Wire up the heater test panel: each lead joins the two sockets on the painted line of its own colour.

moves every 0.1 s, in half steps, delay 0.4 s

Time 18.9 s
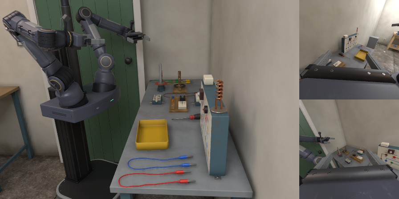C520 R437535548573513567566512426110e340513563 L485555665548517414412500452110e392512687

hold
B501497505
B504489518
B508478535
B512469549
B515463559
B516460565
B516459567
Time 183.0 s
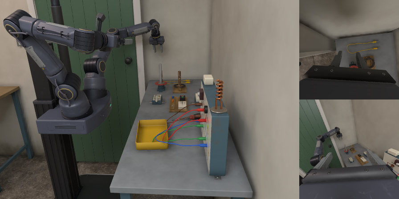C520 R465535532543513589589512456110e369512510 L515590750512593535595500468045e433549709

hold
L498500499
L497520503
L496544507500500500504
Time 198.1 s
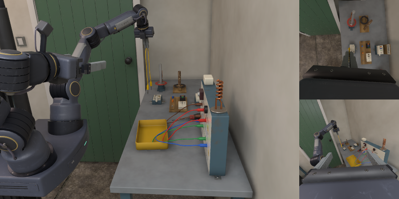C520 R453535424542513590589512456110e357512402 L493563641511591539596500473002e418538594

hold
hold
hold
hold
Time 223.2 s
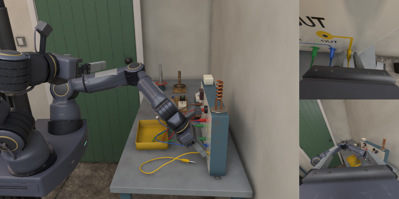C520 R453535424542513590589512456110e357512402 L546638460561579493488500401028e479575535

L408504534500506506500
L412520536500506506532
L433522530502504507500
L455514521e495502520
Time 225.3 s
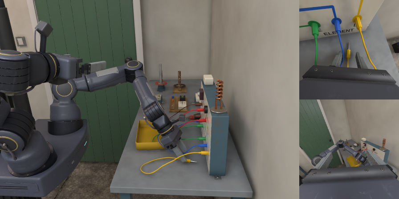C520 R453535424542513590589512456110e357512402 L529653471553582478462500407028e476579555

L497500501
L498508499
L498514499
L498512499
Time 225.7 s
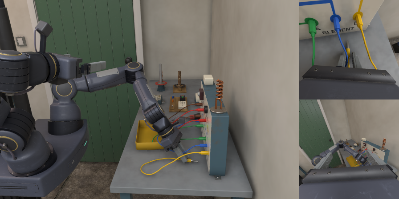C520 R453535424542513590589512456110e357512402 L529653471553582478461500408014e476579555

hold
hold
L499502502500500500493
L499502502500500500493
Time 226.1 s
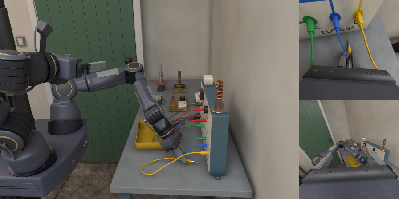C520 R453535424542513590589512456110e357512402 L529654471553582478461500408014e476580554

L499502502500500500493
hold
hold
hold
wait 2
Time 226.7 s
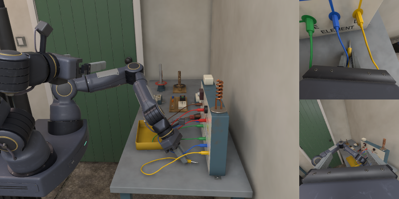C520 R453535424542513590589512456110e357512402 L529654471553582478461500408013e476580555

L497502501500498500512
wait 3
L497504495499502502500
hold
L497498497
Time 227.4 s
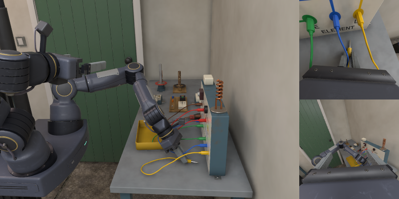C520 R453535424542513590589512456110e357512402 L530654472554582478462500407024e476580555

L497492497
L501488496
L510490495
L512494496
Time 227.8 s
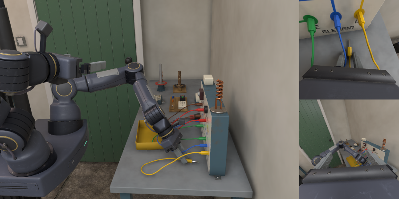C520 R453535424542513590589512456110e357512402 L529654472553582478462500408025e476580555

hold
hold
L499498502500500500489
hold
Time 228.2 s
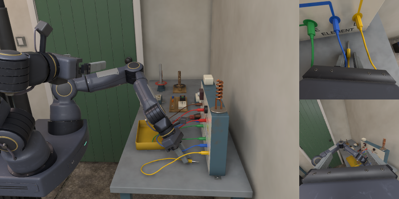C520 R453535424542513590589512456110e357513402 L531653470553582478461500408025e477579553

hold
hold
hold
hold
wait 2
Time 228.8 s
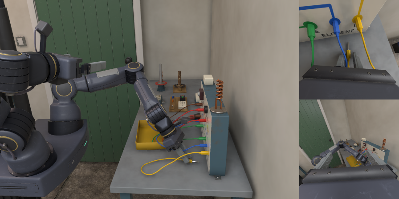C520 R453535424542513590589512456110e357512402 L531653470553582478461500408014e477579553

L498500499500500500497
L498500499500500500509
hold
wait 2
L497498501
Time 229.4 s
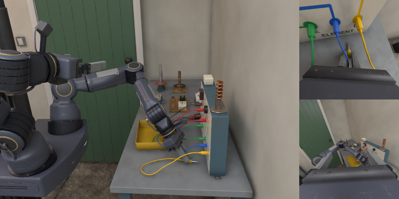C520 R453535424542513590589512456110e357512402 L532653470553582478461500408014e477579553

hold
L499498502501500498490
L499500502
L497506501
L497514501
L497516501499500502500
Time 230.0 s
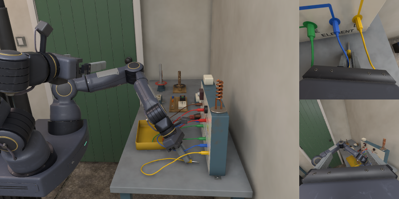C520 R453535424542513590589512456110e357512402 L531653470553582478461500408014e477579553

L500500500500500500500
hold
hold
L497500501
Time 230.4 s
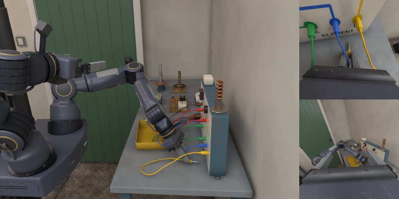C520 R452535424542513590589512456110e357512402 L532653470554581478461501408013e477579553

hold
hold
L497486501
L497464501
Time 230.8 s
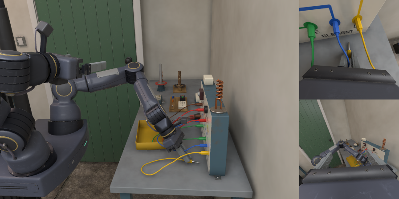C520 R453535424542513590589512456110e357512402 L532653470554581478461501408012e477579553

L498436499
L497416501
L497406501500498500500e487450506
L499408504500494500500e488456504
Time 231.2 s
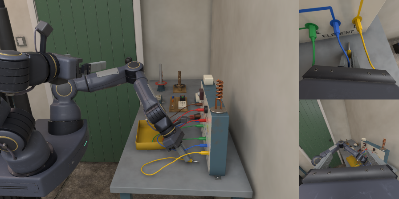C520 R453535424542513590589512456110e357513402 L532650470554581478461501408012e476576553

L498420506500486500500
L497434509500476500500
L499446510500472500500
L501454509500472500500
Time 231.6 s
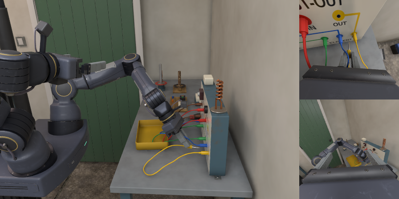C520 R453535424542513590589512456110e357513402 L531631471554582479463500407012e474566555

L504464508500478500500
L509476505500486500500
L516486503
L521492501
